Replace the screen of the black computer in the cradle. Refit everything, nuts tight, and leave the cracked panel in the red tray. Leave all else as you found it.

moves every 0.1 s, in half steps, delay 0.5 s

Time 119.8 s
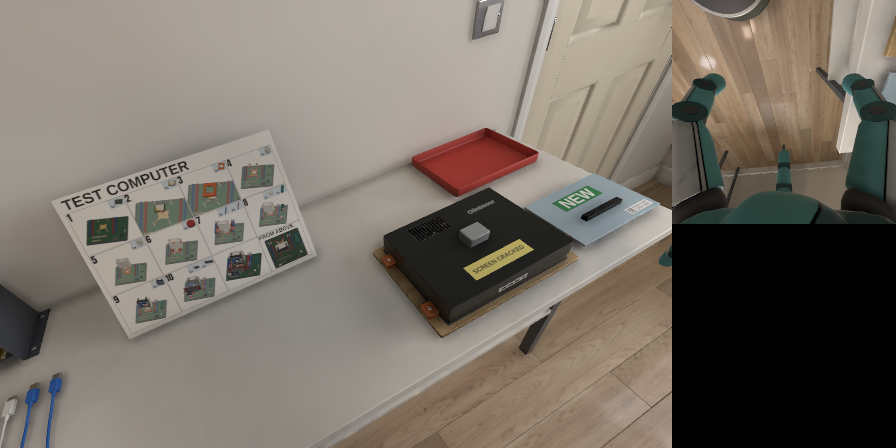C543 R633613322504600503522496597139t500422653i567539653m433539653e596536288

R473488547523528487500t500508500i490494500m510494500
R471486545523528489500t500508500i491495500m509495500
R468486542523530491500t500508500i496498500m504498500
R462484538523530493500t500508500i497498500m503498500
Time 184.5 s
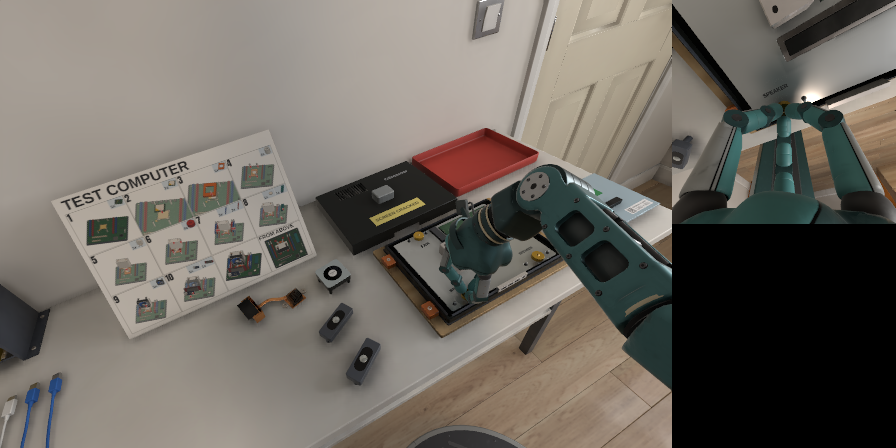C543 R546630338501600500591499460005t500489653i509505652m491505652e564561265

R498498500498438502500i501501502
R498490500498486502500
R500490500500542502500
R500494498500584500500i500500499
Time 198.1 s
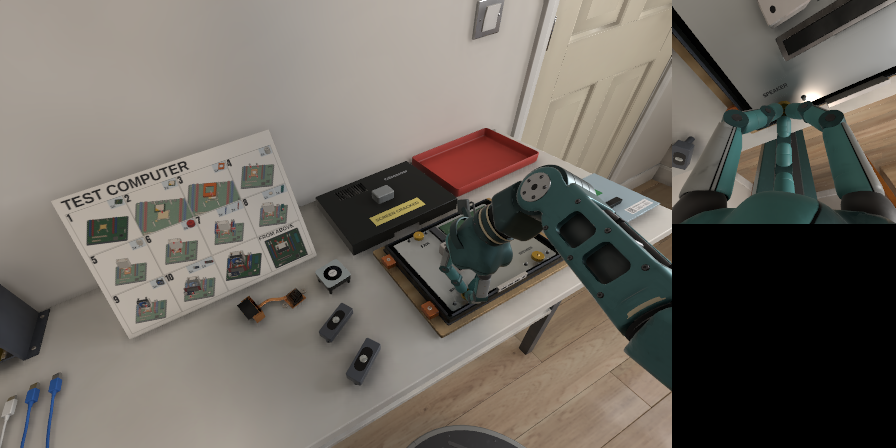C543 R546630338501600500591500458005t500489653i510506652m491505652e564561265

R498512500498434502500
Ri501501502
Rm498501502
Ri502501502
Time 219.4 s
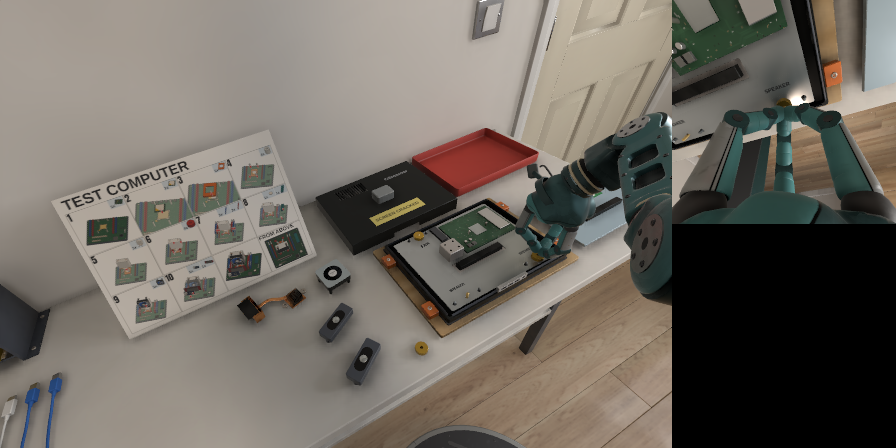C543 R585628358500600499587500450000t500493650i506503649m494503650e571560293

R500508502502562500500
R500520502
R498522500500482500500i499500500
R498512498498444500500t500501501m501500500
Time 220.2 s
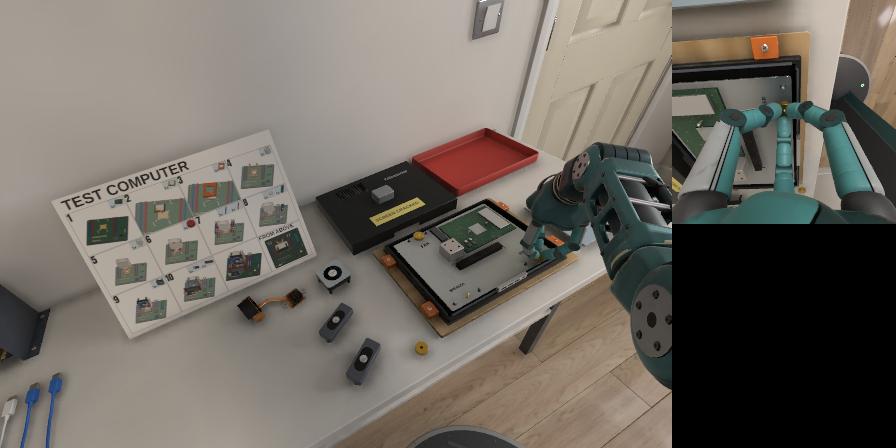C543 R585630358500600500489500401007t500488652i510506652m489506653e563562278

R498512502500380502500
R498512502497382503500m503498499
R498512500497382503500
R496512499497382503500i502501503
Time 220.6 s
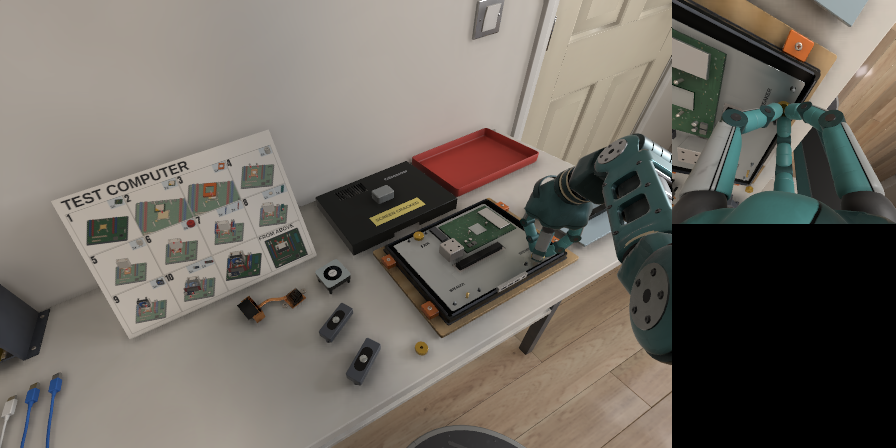C543 R585630358501600500546499411006t500489652i509505651m489506653e565562283

R496512499497390503500
R496512499497428503500
R497512497m504498499
Ri503502503
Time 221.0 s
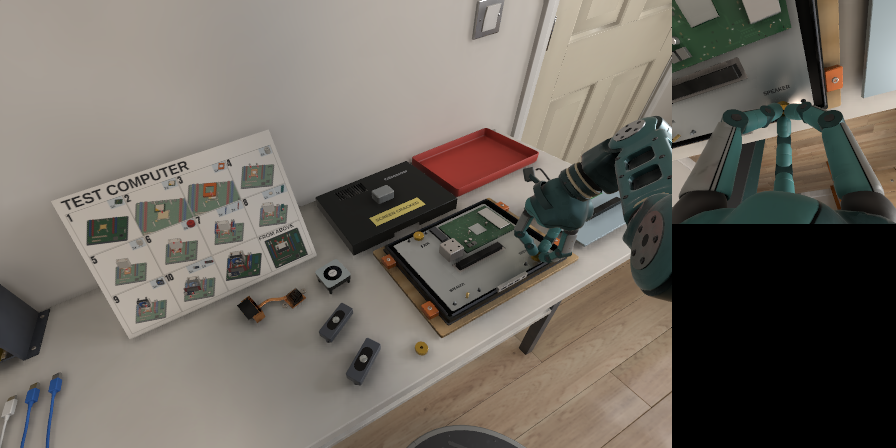C543 R586630358502600501597499475006t500489653i508505651m489506653e571560294

R497512497498498502500t500502499i504502503m505497498
R497510497
R497500497
R497490497498506502500i505503503
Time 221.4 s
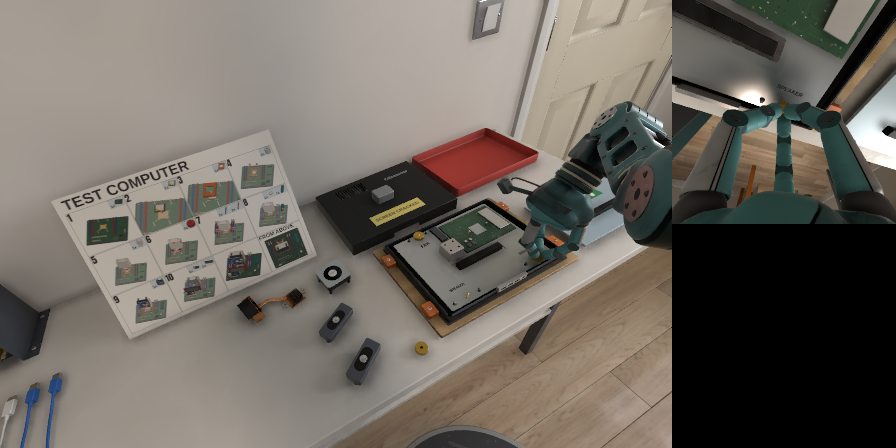C543 R585630359501600501594499534005t500489653i508504652m489506653e575557306

R498490500500544502500m505497497
R498494500502588502500t500499501i501500500m500500499
R499498496502610502500t500499500i498499498m498501500
R498498498500614500500m497501501
R500500500500614500500
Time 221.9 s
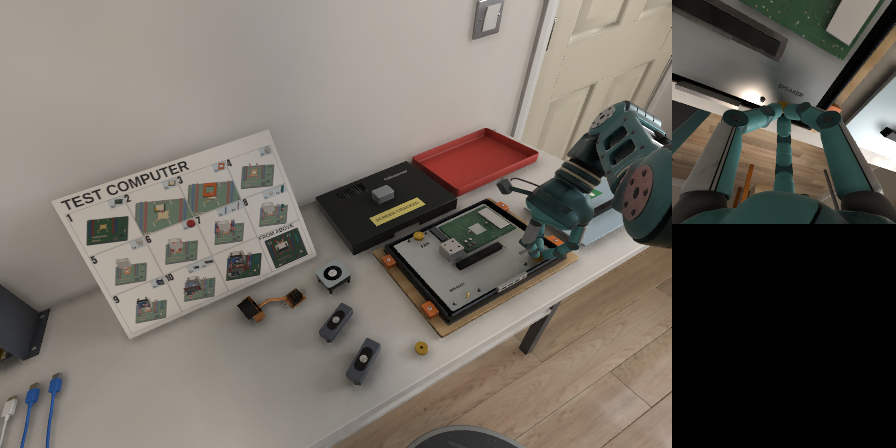C543 R585630358501600500593499536005t500489652i508505653m490506653e575557306

R498500500500614500500
R498500500500616500500
R500500500502614498500
R500500500502604498500
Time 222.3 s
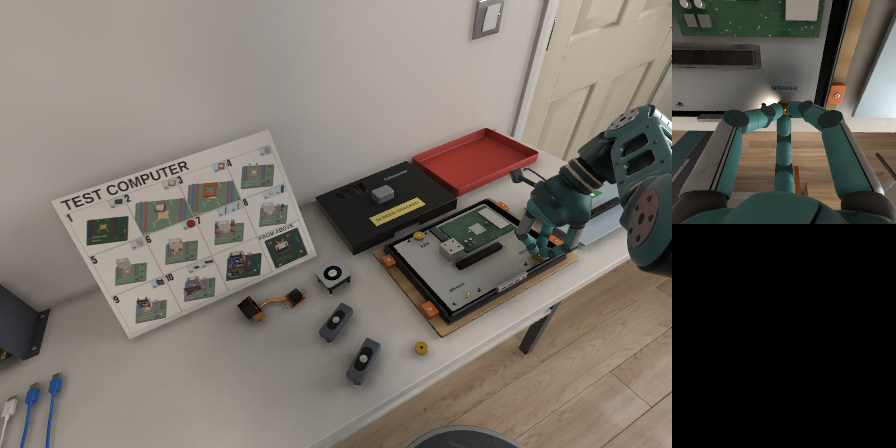C543 R585629358500600500599500485005t500489653i511506654m493504651e573559297

R498500498500594498500
R500506502500574500500
R499518504502538500500
R500522500500496500500
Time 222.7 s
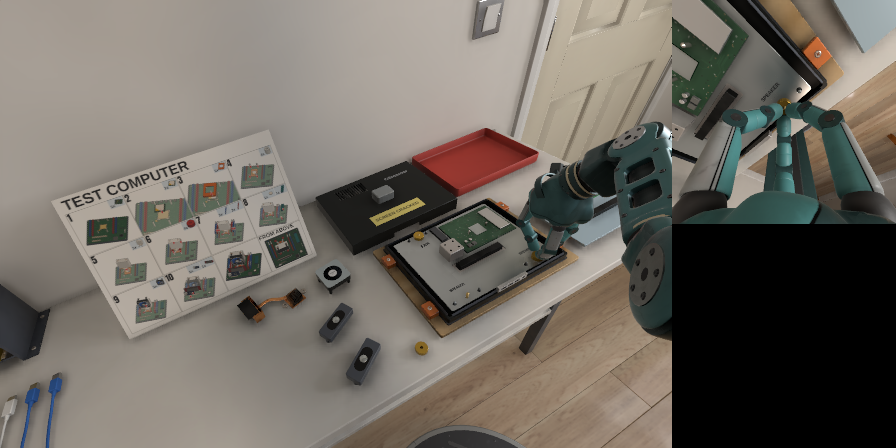C543 R585628358500600499555499417005t500489652i510506653m491505652e566562285

R498514498500454500500
R498512498498426500500i500500501
R498512498498406502500
R498512500498392502500m498501502
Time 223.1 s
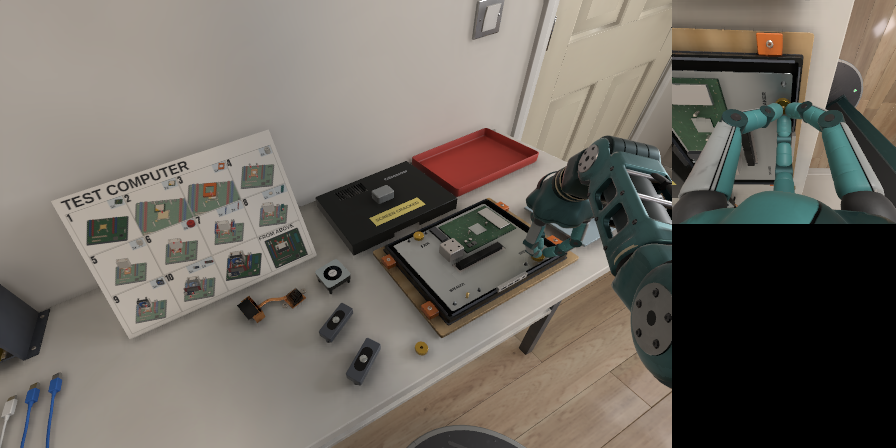C543 R585629358500600499491499400005t500489652i510506653m491505652e563562279

R498512500500384502500
R498512500500382502500i502501502
R498512500499380504500
R498512500497382503500m497502502
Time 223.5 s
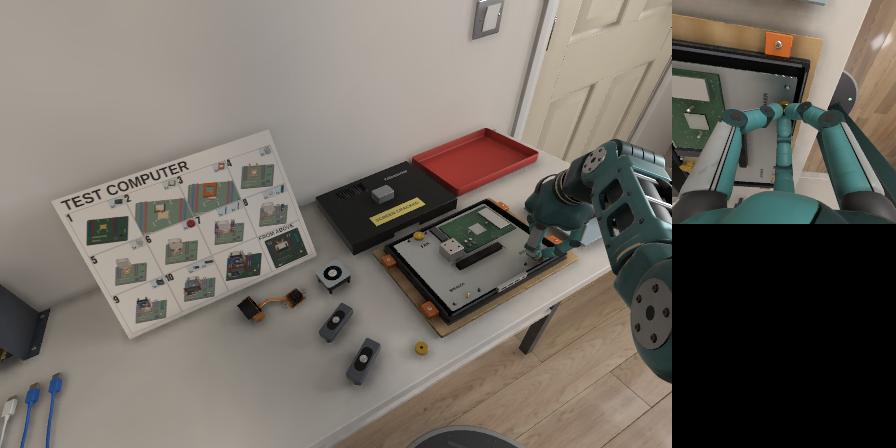C543 R585630358501600500507500400004t500489652i509505652m492505651e564562280

R498512500497382503500
R498512500498384502500i503502503m496502503
R498504500499416504500
R498492498
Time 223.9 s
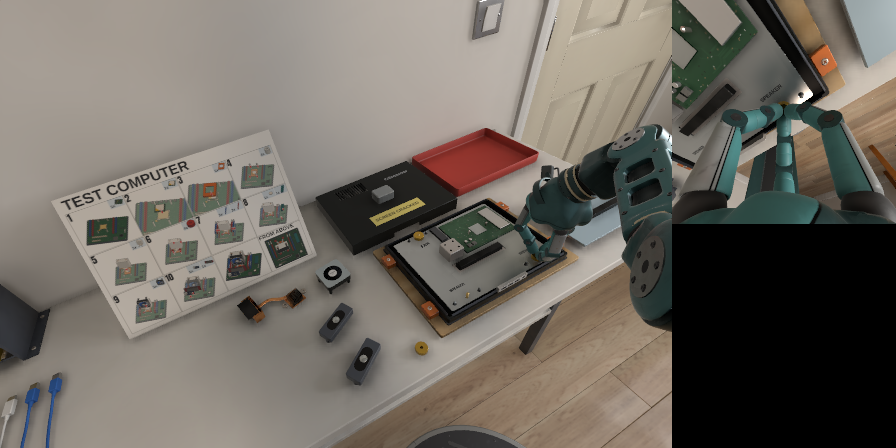C543 R585630358502600500581499441003t500489652i508505652m492505651e569561290

R498490500498522502500
R500492500500574500500i502501501
R498496498500606500500i499500499m501499499
R498498498502614502500i499499498
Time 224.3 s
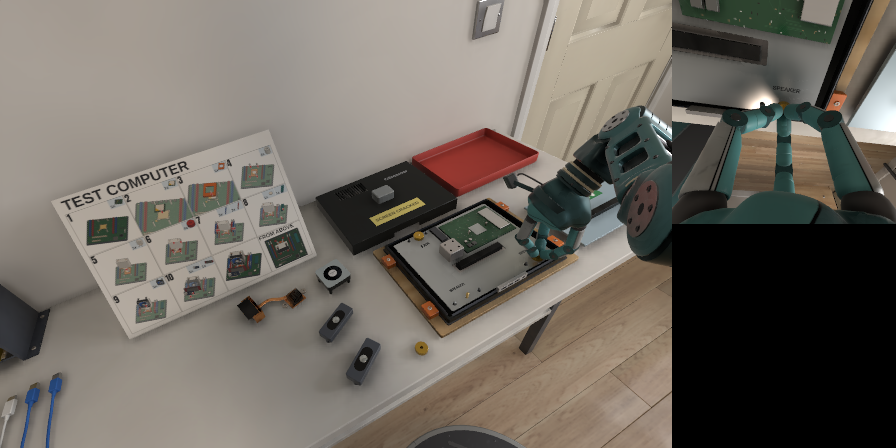C543 R585630358501600501598499520003t500489652i508505651m492505651e575557303

R498500498502616500500
R498500500500614500500m501499499
R498500500500614500500
R500500500500614500500
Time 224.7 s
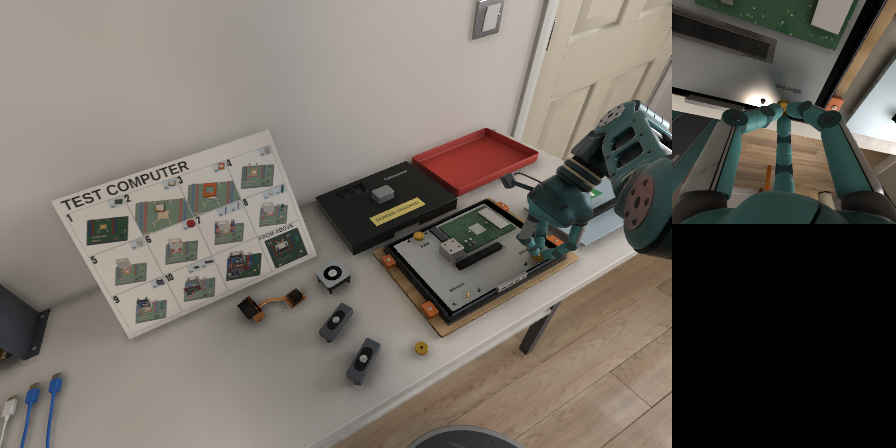C543 R585629358501600500599499512008t500489652i511506654m489507654e574558302

R500500500502608498500
R498500500502596498500
R498502500502582498500
R500512502502550500500
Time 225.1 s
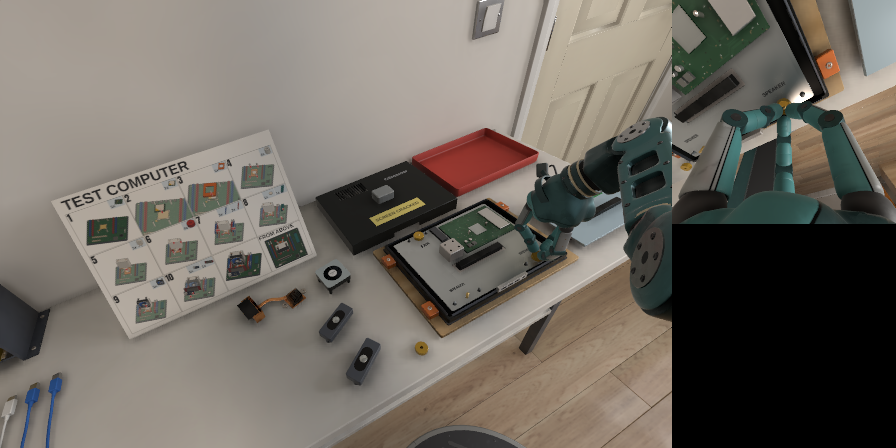C543 R585628358500600499575499434006t500489652i510506652m490506653e568561289

R500522502500510500500
R500518500498466500500
R500514498498432500500
R500512498498410500500i500500501
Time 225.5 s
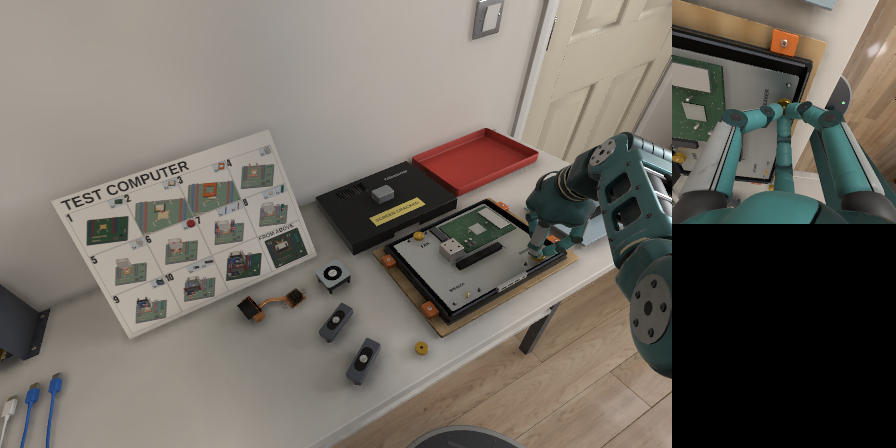C543 R585628358500600499516499401005t500489652i510506652m491505653e563562279

R500512500500396502500
R502512500500386502500
R500512500500382502500
R500512502500382502500m499501501
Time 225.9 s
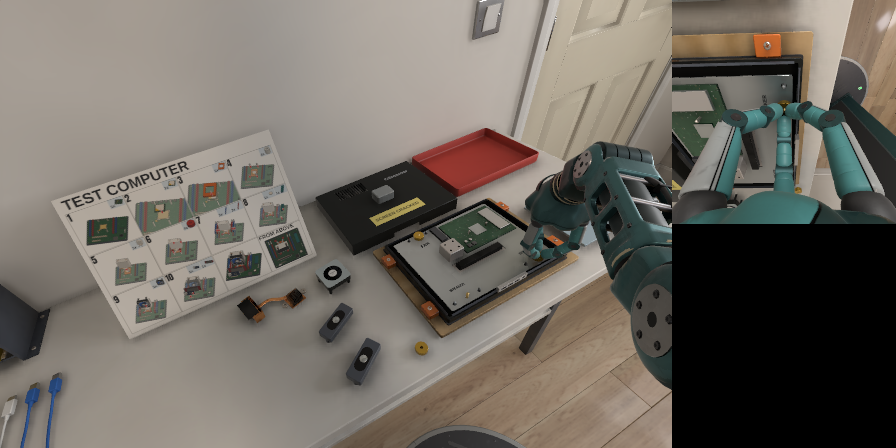C543 R585630358500600500496500400005t500489652i509505652m491505652e563562279

R500512502500382502500m499501502
R500512502500382502500i501501502
R498512502498382502500
R498512502497404503500
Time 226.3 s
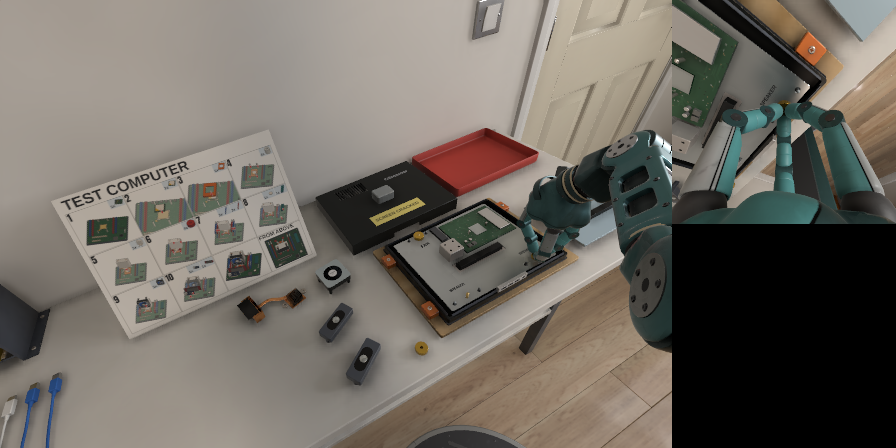C543 R585630358501600500562499421005t500489652i509505652m491505652e567562286

R498512502497446503500m498501502
Ri502501502
hold
Ri503502502
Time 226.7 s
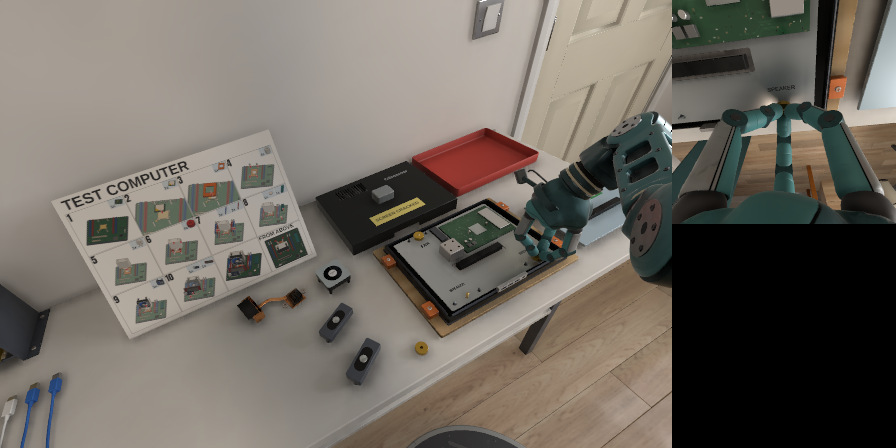C543 R585630358501600501600499493004t500489652i509505652m491505652e573559299

R498508500
R498496500m497502502
R498490500500520502500
R498492502502562502500m498501501
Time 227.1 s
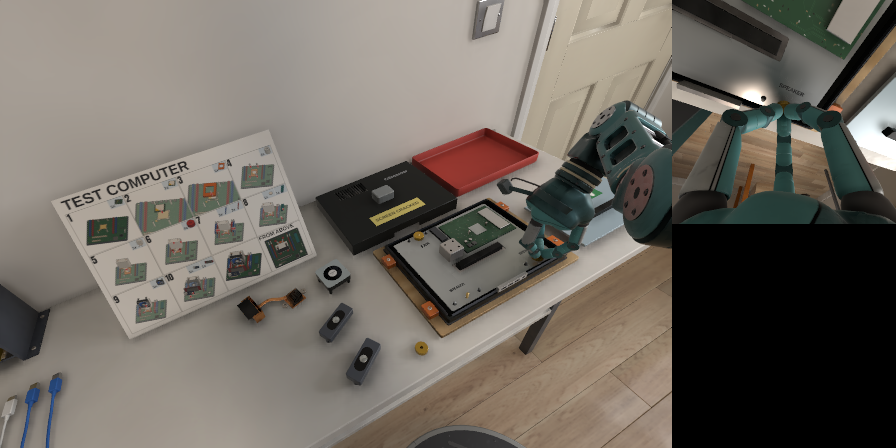C543 R585630358501600500593499536004t500489652i508505652m491505652e575556306

R498496498502598500500i500500499m501499499
R499498496500612500500i499499499
R498498498500616500500
R498500500502614500500
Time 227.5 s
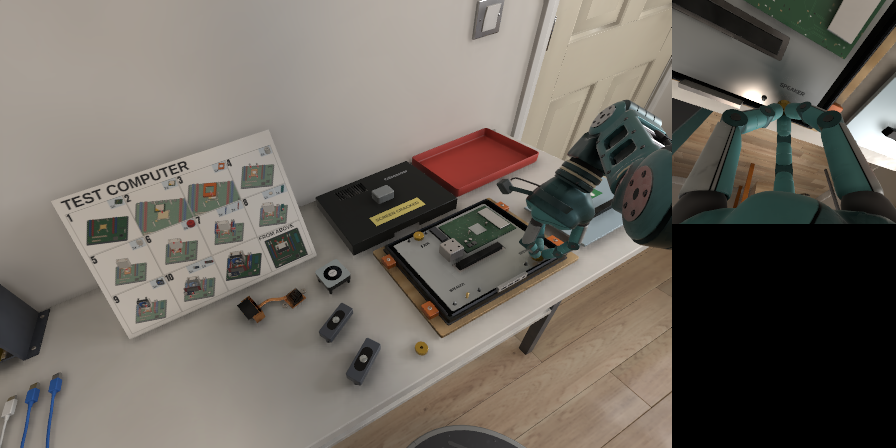C543 R585629358501600500594499535006t500489652i510506653m490506653e575557306

R500502502502614500500
R500502500500614500500
R498500500500610500500
R498500500502600498500
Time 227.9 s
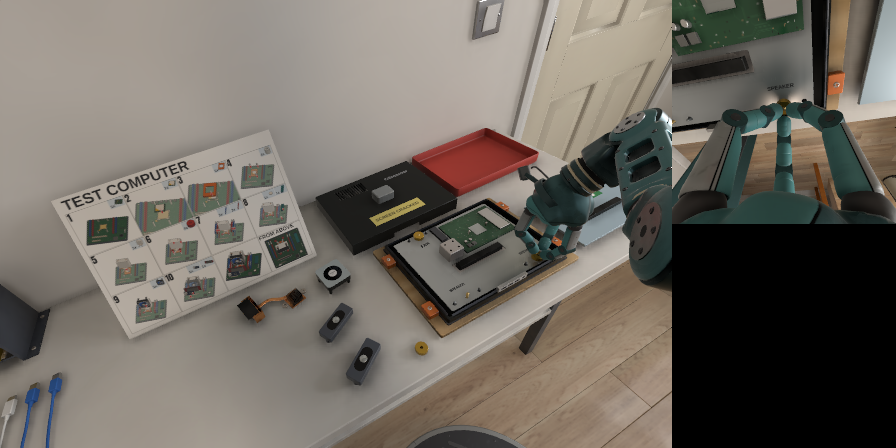C543 R585628358501600499594499467006t500489652i510506653m490506653e572560296

R500500500502590498500
R500508502502560500500
R498520502
R498520500498478500500
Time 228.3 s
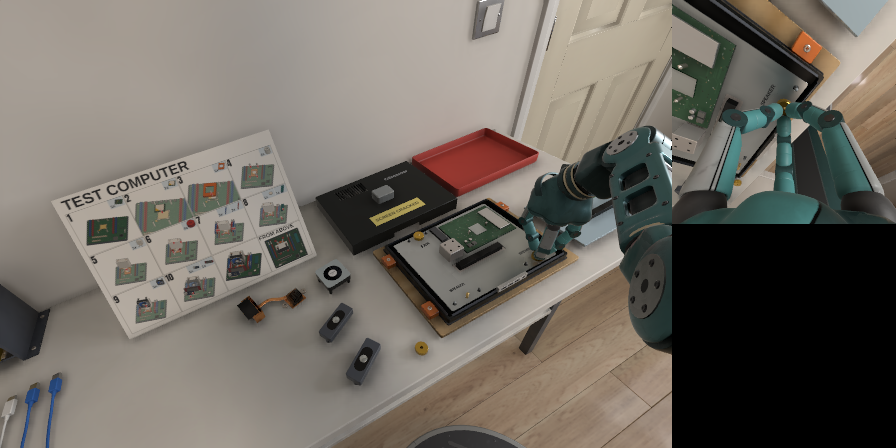C543 R585629358500600499548499413006t500489652i510506653m490506653e566562284

R498514498498440500500
R500514498498416500500
R500514500500400500500
R500514500500388502500
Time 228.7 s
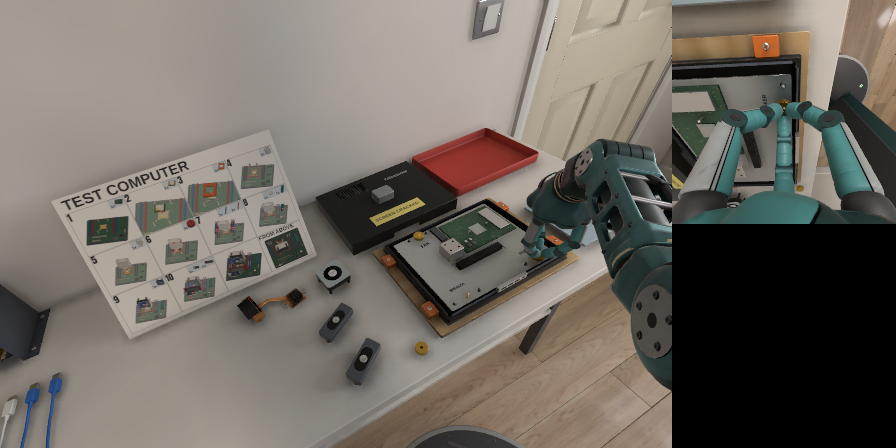C543 R585629358500600500487500401006t500489652i510506653m490506653e563562278

R500514500500382502500
R500514500500380502500
R500512502498382502500
R500512502498382502500
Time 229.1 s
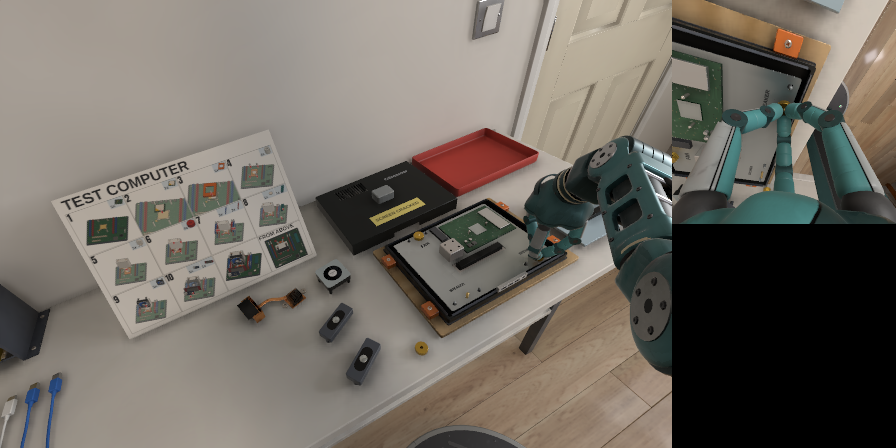C543 R585630358501600500530500405005t500489652i509505652m491505652e564562281

R498512502498382502500
R498510500499392504500m499501502
R498500500499434504500i501501502
R498490500497484503500
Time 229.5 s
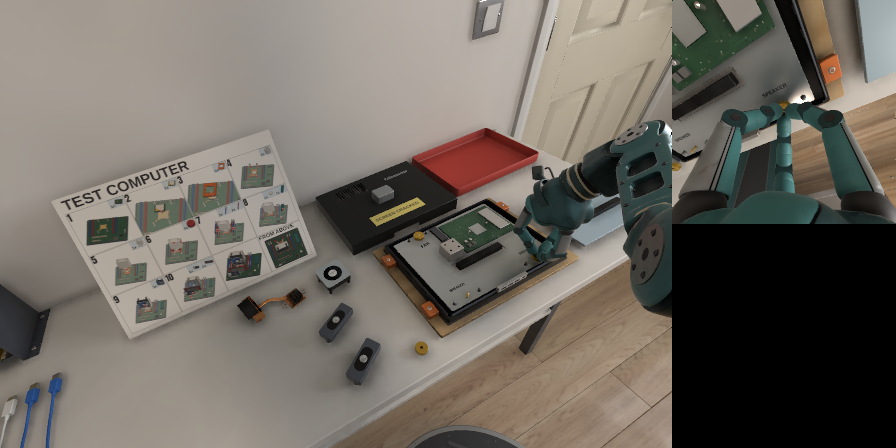C543 R585630358501600501590499457005t500489652i509505652m491505652e570561291

R498490500498544502500
R498494500500590500500
R498498498502612500500i500500499m500500499
R498498498502616500500
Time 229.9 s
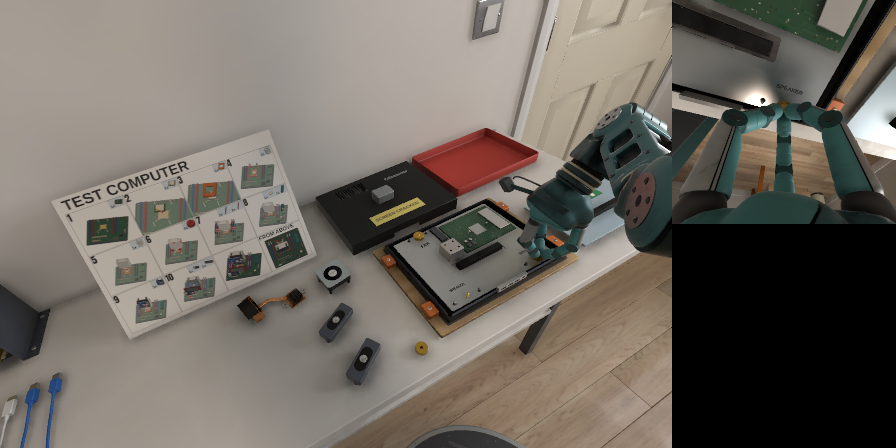C543 R585630358501600501595499532004t500489652i509505652m492505652e575557304

R500500498502614500500
R500502500500614500500
R500500502500616500500
R498500500502612500500
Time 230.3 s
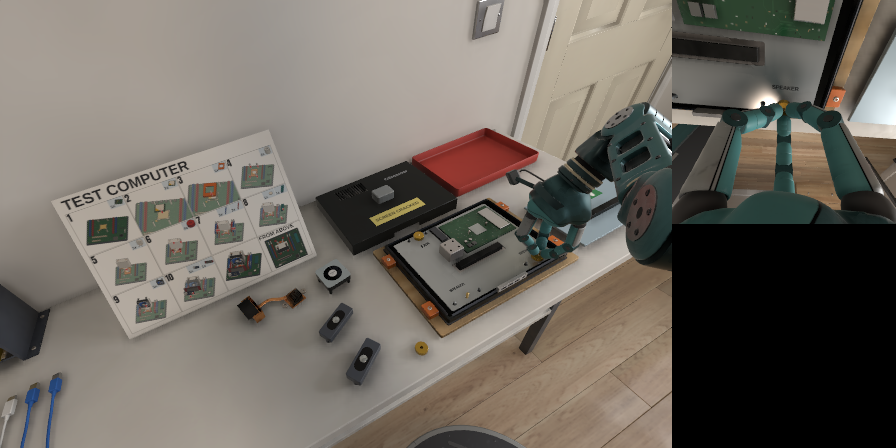C543 R585629358501600499600499493006t500489652i510506654m490506653e574558301

R498500498502602498500
R498500500500594498500
R500506502502570500500
R499516504502536500500
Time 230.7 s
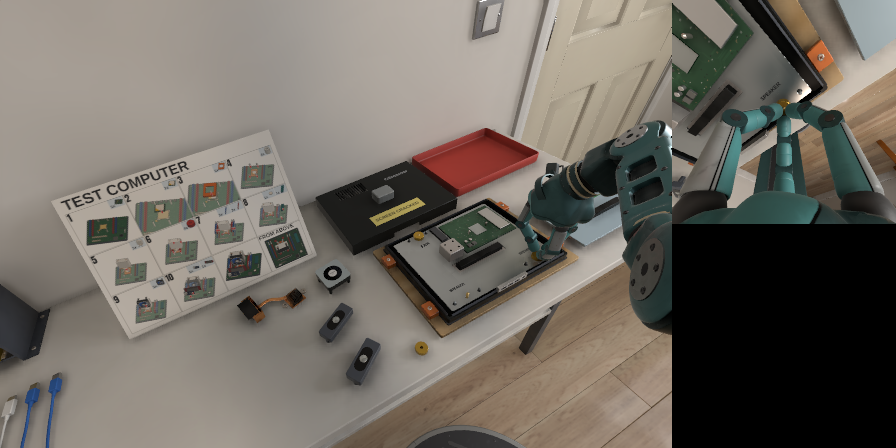C543 R585629358500600499562499421006t500489652i510506653m491505652e568561288

R498520500500492500500
R498514498498450500500
R498514498498422500500
R500512500498404502500i500500501
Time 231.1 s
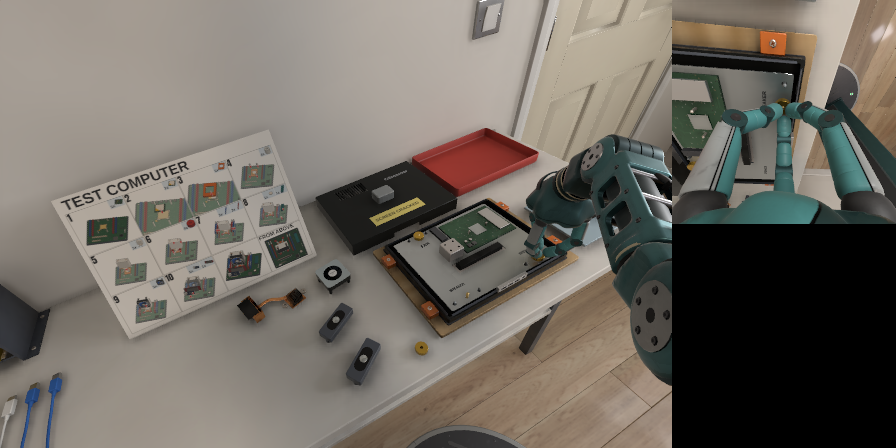C543 R585628358500600499495499400006t500489652i510506653m490506652e563562279

R500512500500390502500
R500512500500382502500m499501502
R498512500500382502500
R498512502499382504500i501501502m498501502
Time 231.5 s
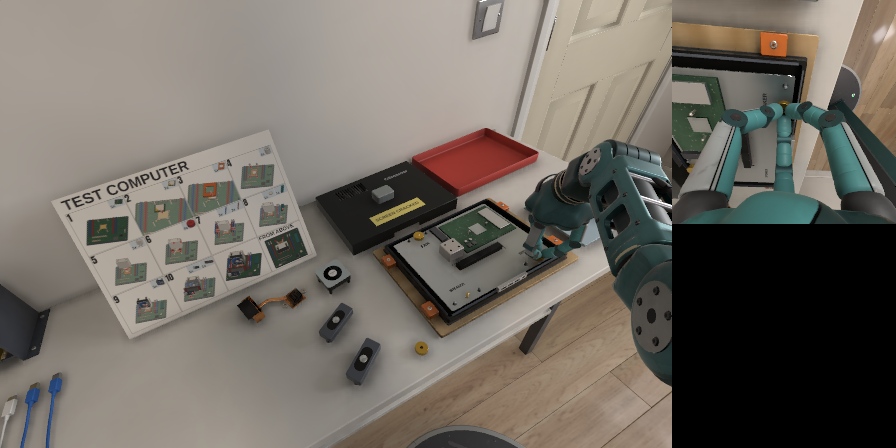C543 R585630358501600500508500400004t500489652i509505652m491505651e563562279

R498512502499382504500
R498512502498382502500
R498512500498384502500m497501502
R496512499497420503500i502501502
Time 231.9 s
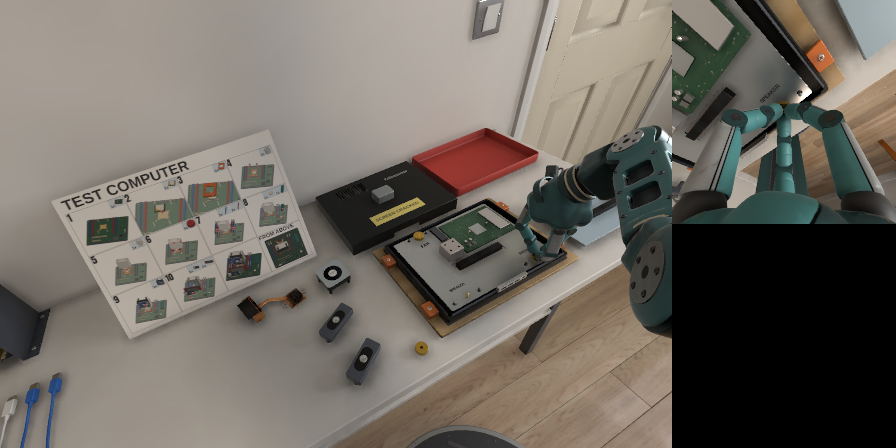C543 R585630358502600500576499434004t500489652i509505652m492505651e568561287

R496512499497464503500
Rm497502503
Ri503502503
hold
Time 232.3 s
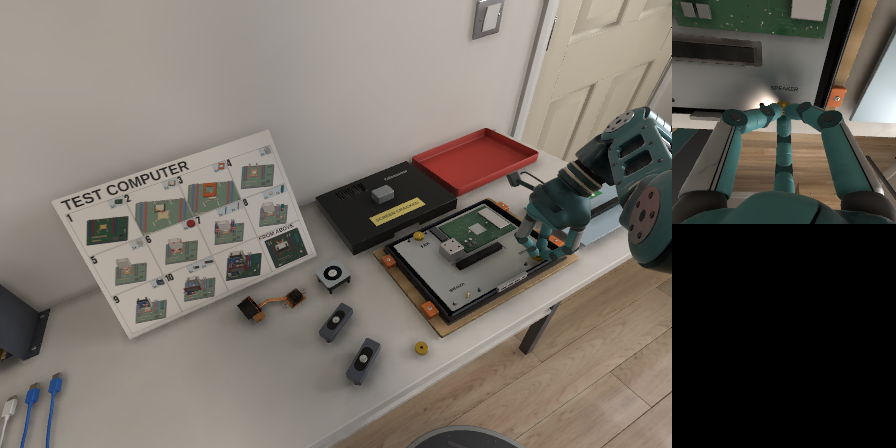C543 R585630358502600501599498512004t500489652i508505652m492505652e574558300

R497504497m496502503
R497494497500502502500i504502502
R498492500500536502500m496503502
R500494500502580502500
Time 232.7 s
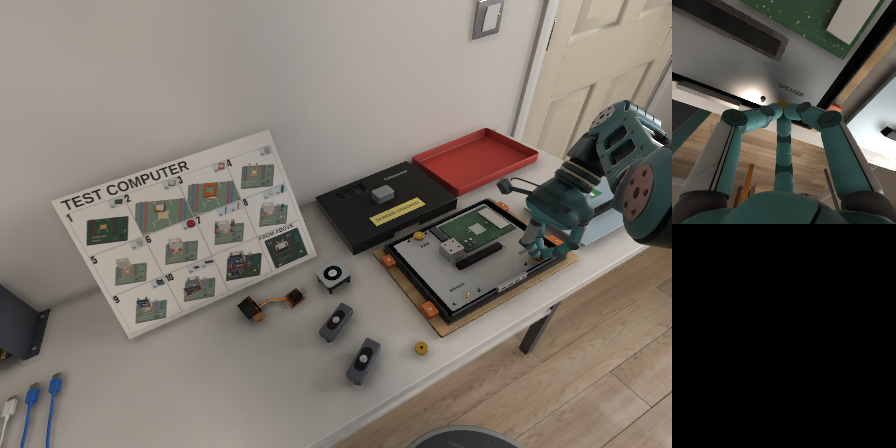C543 R585630358501600500593499536004t500489652i508505652m492505652e575556306

R498498498502606502500i499499499m501499499
R498498498500614502500m502499498
R498500498500616500500m502499498
R498500500500616500500i499499499
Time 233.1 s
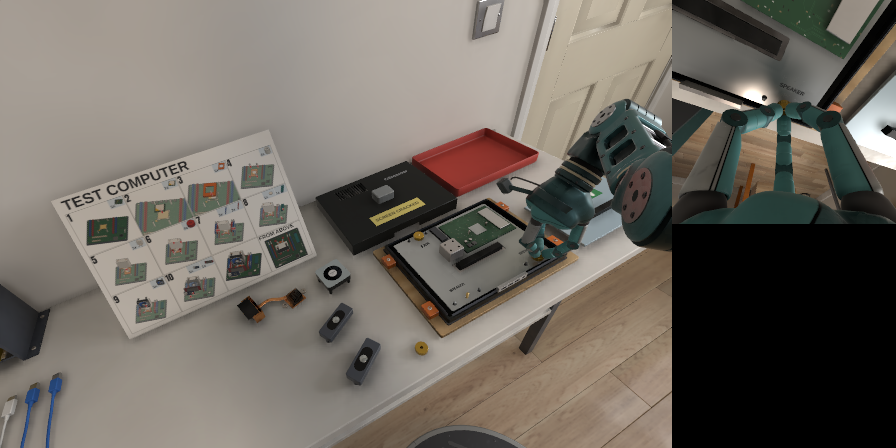C543 R585629358501600500594499533007t500489652i510506654m489506654e575557305

R498500500502614500500
R500500500502614498500
R500500500500606498500
R498500500500596498500
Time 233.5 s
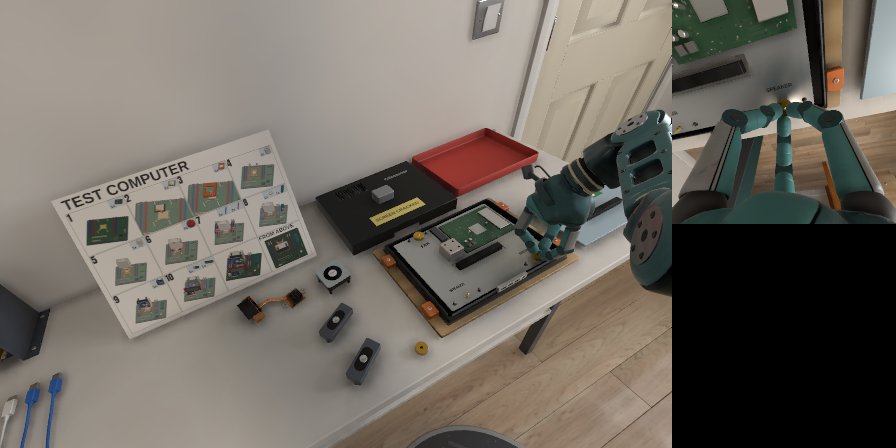C543 R585628358500600499591500459007t500489652i510506653m490506653e572560295

R498504502502580500500
R500514502502546500500
R500520502500506500500
R500514500498462500500
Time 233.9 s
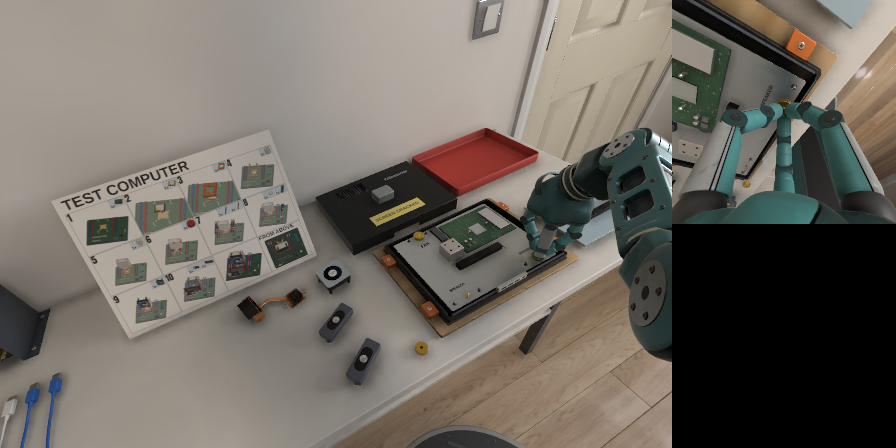C543 R585628358500600499531499405006t500489652i509505653m490506652e565562283

R500514498498430500500
R500512500500408500500m500500501
R500512500500394502500
R500512500500384502500
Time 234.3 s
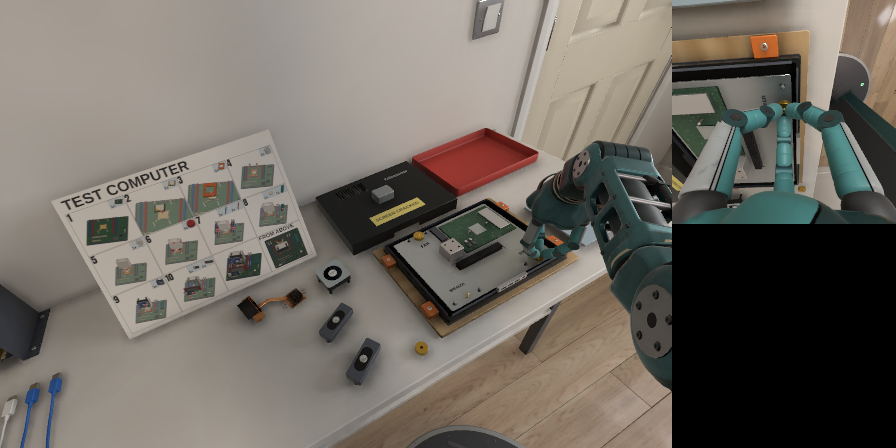C543 R585630358500600500487500401006t500489652i509505652m490506652e563562278

R500512500500382502500
R500512502500382502500i501501501
R500512502500382502500
R500512502500382502500i501501502m499500502
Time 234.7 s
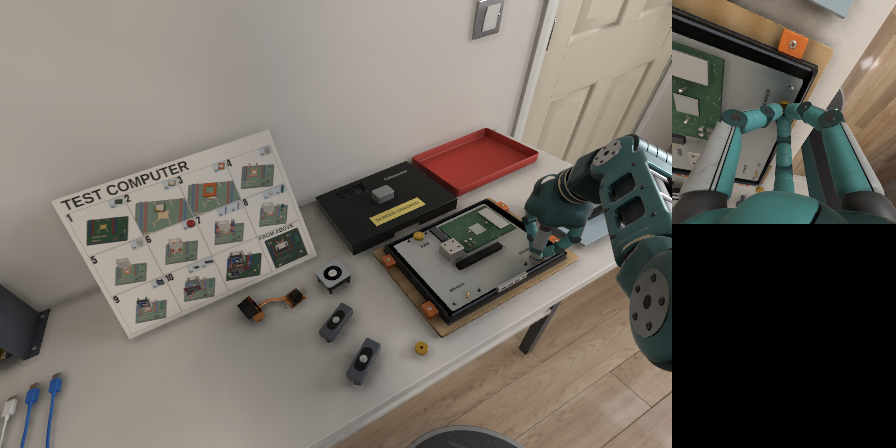C543 R585630358501600500537500407005t500489652i509505652m491505652e564562281

R500512502498382502500
R498506502497406503500
R498496502497452503500
R498492502500510502500m498501502
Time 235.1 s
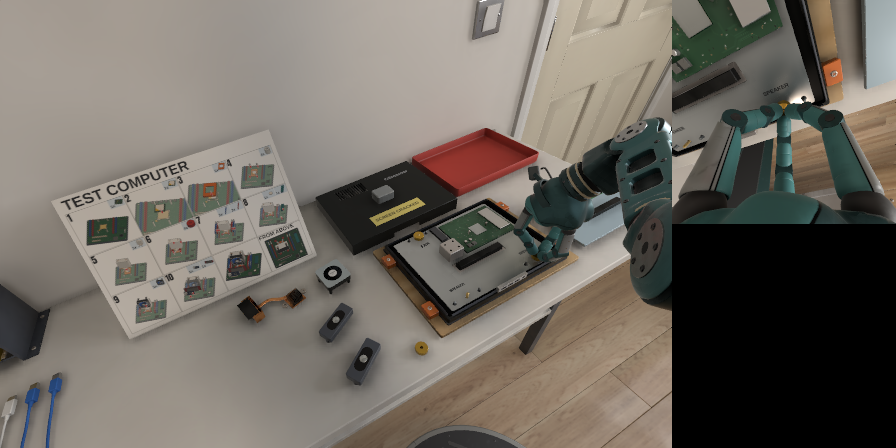C543 R585630358501600500589499455005t500489652i509505652m491505652e571561293

R498494500500566502500i502501501
R499496496500600502500i500500499m500500499
R498498498502612500500
R498498500502614500500
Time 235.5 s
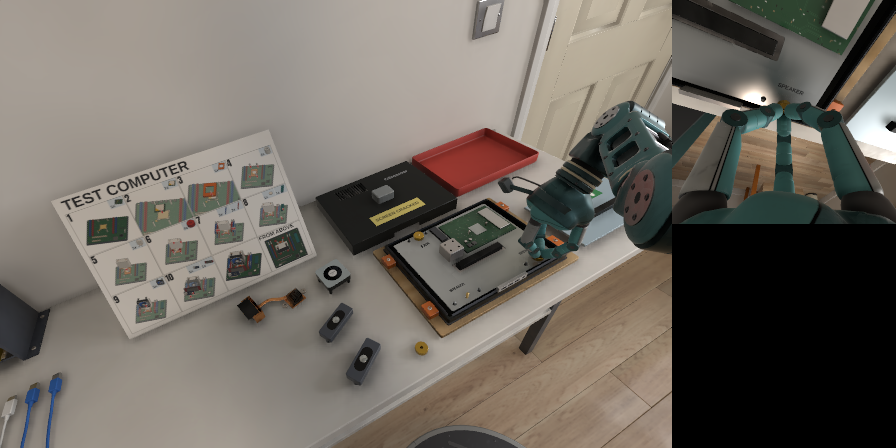C543 R585629358501600500594499534004t500489652i509505652m492505653e575557305

R498500500500616500500
R500500500500616500500
R500500500500614498500
R498500500502608498500
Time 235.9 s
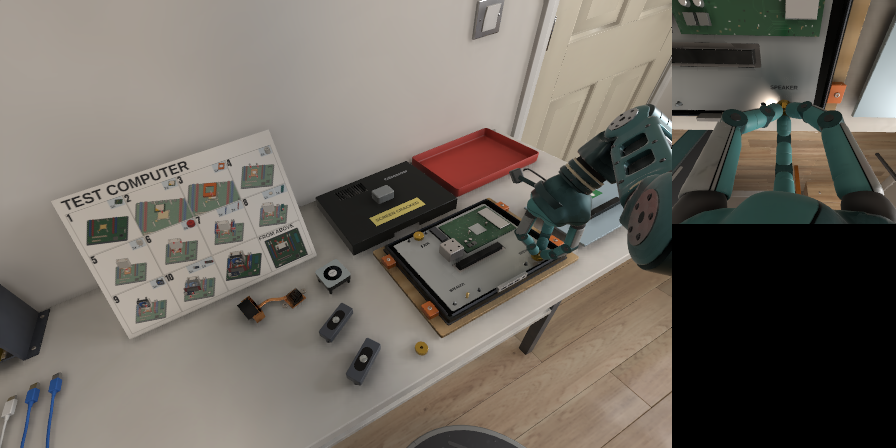C543 R585628358500600499599500485006t500489652i510506653m490506653e574559300

R498500500502600498500
R498502500502588500500
R500510502502556500500
R500518502500520500500
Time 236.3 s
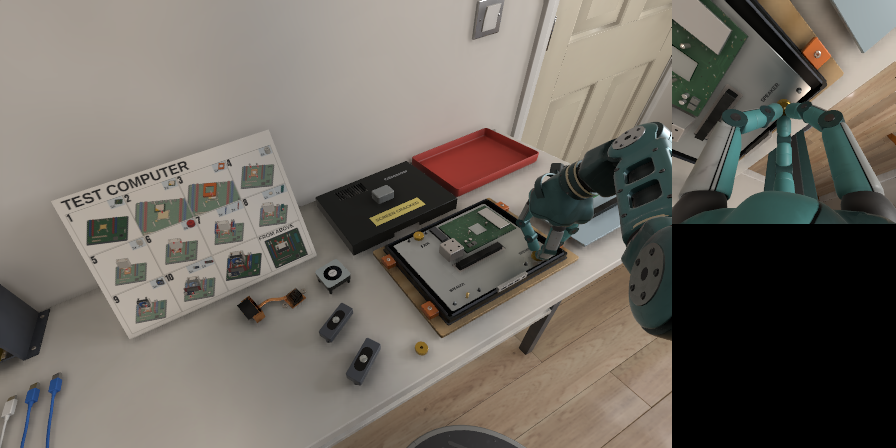C543 R585628358500600499555499417005t500489652i510505652m491505653e567562286

R500516500498474500500
R498514498498438500500
R500512500500414500500
R500512500500398502500i500500501
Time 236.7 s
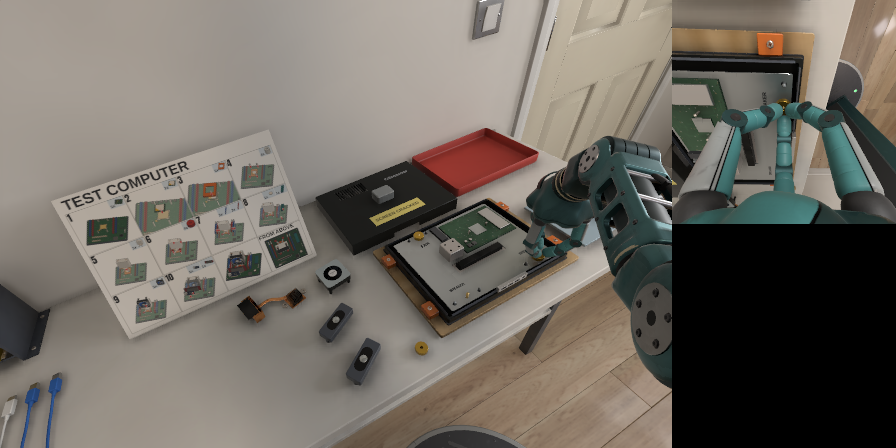C543 R585629358500600500491500400006t500489652i510505652m491505653e563562279

R500512500500388502500
R500512502500382502500
R500512502500382502500m499501502
R498512502500382502500
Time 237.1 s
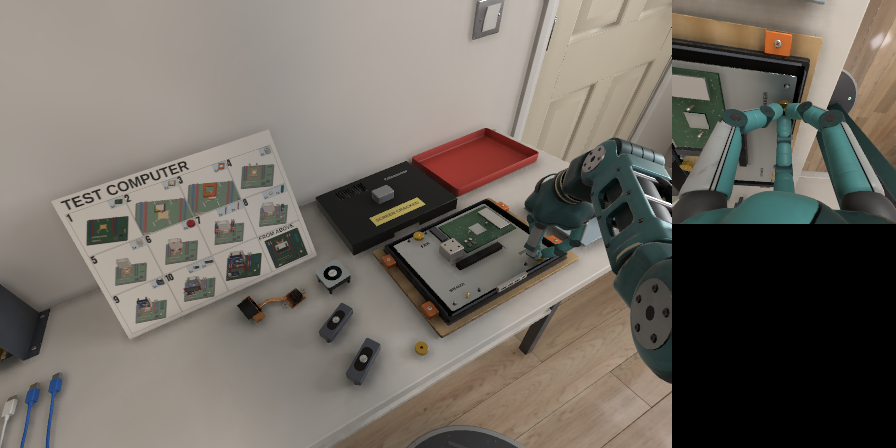C543 R585630358501600500515500401005t500489652i509505652m491505652e564562280

R498512502500382502500i501501502m498501502
R498512502498382502500
R498512502497396503500
R498512500497436503500
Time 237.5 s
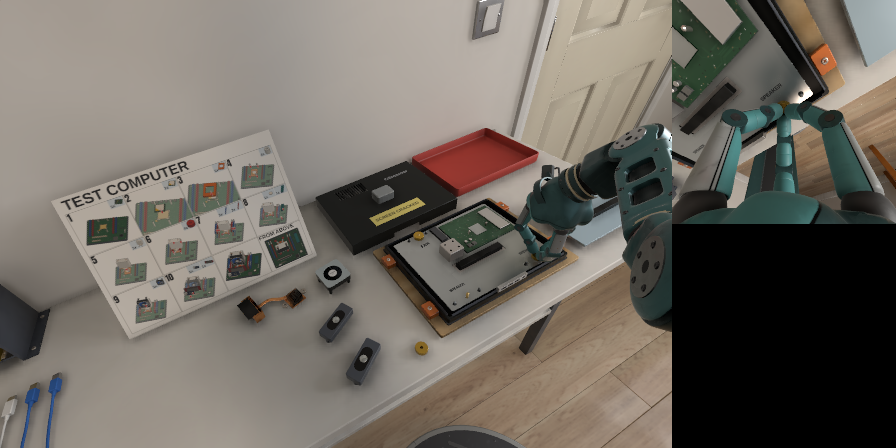C543 R585630358501600500574499433004t500489652i509505652m491505652e568561288

Ri502501502
Ri503502502m497502502
hold
R496510499
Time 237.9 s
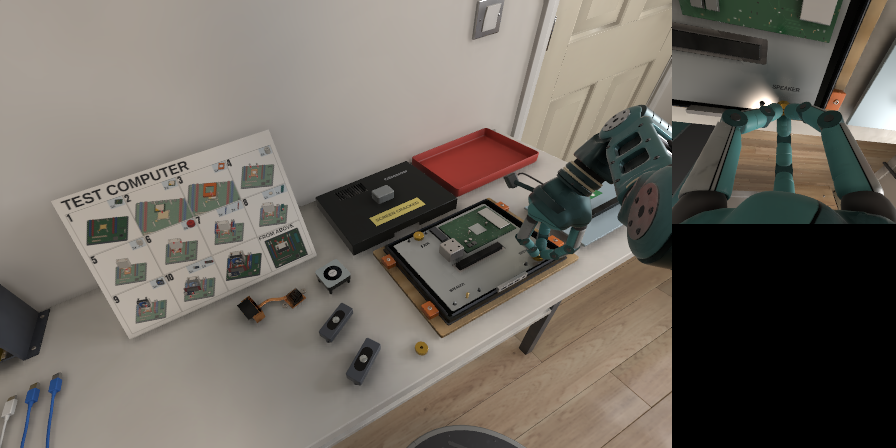C543 R585630358502600501600498510004t500489652i508505652m492505652e574558301

R496500499m497502503
R498492500500512502500i504502503m496502503
R498492500500554502500
R498496500500594502500i500500499m499501500
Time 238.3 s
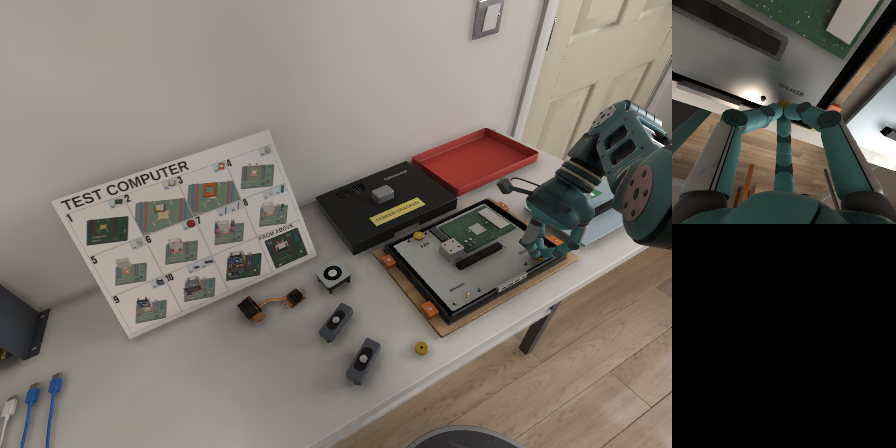C543 R585630358501600501593499536004t500489652i508505652m492505652e575557306

R498498498502612502500i498499498m502499498
R498498498502614500500
R498500498500614500500
R500500500500614500500
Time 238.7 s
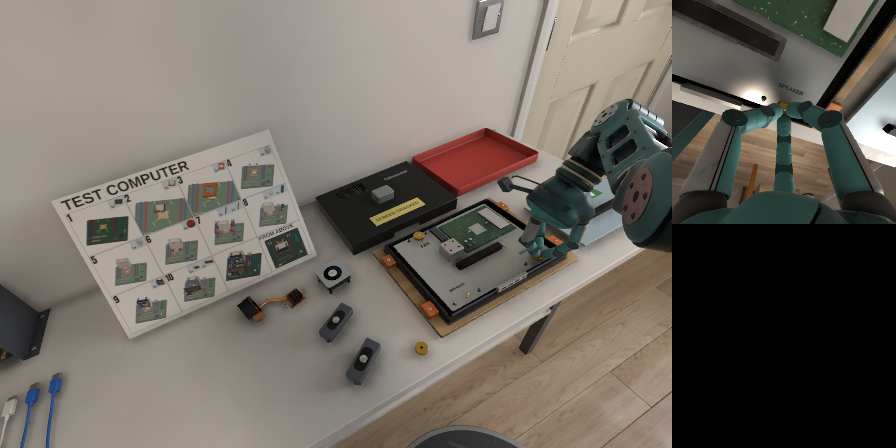C543 R585629358501600500596499529008t500489652i511506654m489506654e575557305

R500500500500616498500
R498500500502612498500
R498500500502602498500
R500500500500592500500
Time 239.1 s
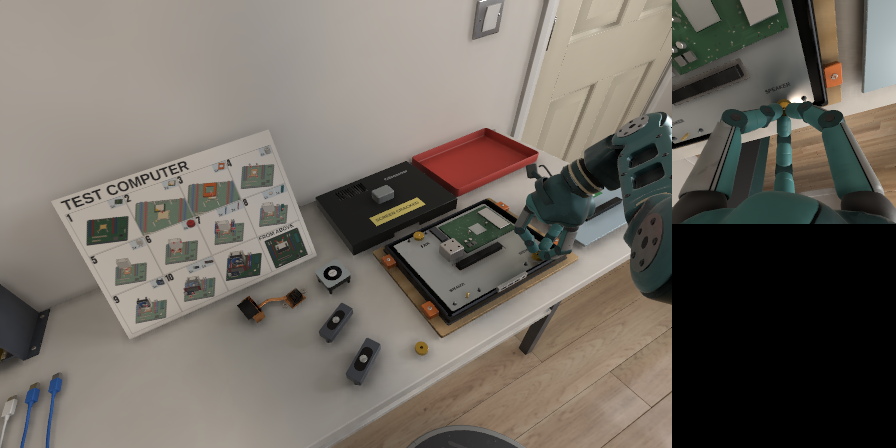C543 R585628358500600500588500452006t500489652i510506653m490506653e571560294

R500506502502566500500
R500518502502532500500
R498520500500488500500
R498514498498446500500
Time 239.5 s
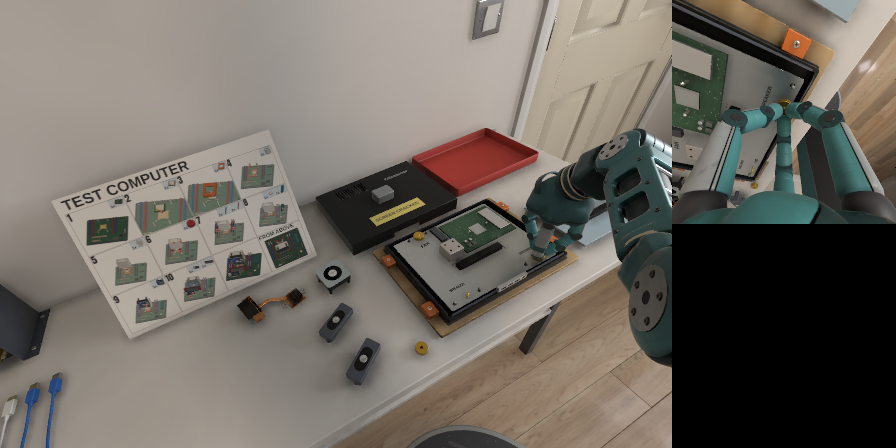C543 R585628358500600499525499403006t500489652i510506653m490506653e565562282

R500514498498420500500
R500514500498402500500
R500512500500390502500
R500512500500384502500
